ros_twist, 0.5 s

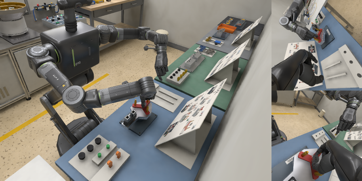R 512 29 958, 0 -1 -100, -37 93 -1, 12, tips 14 28 124, 16 66 125, 6 45 63, -10 43 56, -22 42 51. L 489 263 1005, 41 11 -91, -26 97 0, 29, tips 15 -16 125, 15 -77 125, 7 -43 74, -10 -40 66, -22 -39 59. Base. Camera 847 -593 1613, -42 66 -63, 81 58 7

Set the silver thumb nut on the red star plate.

right_twist: {linear: {x: 0.000, y: 0.000, z: 0.000}, angular: {x: 0.01, y: 0.00, z: -1.86}}
right_gripper: {position: 0.000}
right_thumb: {thumb_x: 0.003, thumb_y: 0.002, thumb_z: 0.000}
right_index: {index_x: 0.000, index_y: 0.000, index_z: 0.000}
right_middle: {middle_x: 0.000, middle_y: 0.000, middle_z: 0.000}
right_ring: {ring_x: 0.000, ring_y: 0.000, ring_z: 0.000}
right_little: {little_x: 0.000, little_y: 0.000, little_z: 0.000}
left_twist: {linear: {x: 0.000, y: 0.000, z: 0.000}, angular: {x: 0.00, y: 0.00, z: 0.00}}
left_gripper: {position: 0.030}
left_thumb: {thumb_x: 0.000, thumb_y: 0.000, thumb_z: 0.000}
left_index: {index_x: 0.000, index_y: 0.000, index_z: 0.000}
left_middle: {middle_x: 0.000, middle_y: 0.000, middle_z: 0.000}
left_ring: {ring_x: 0.000, ring_y: 0.000, ring_z: 0.000}
left_little: {little_x: 0.000, little_y: 0.000, little_z: 0.000}
cmd_vel: {linear: {x: 0.000, y: 0.000}, angular: {z: 0.000}}
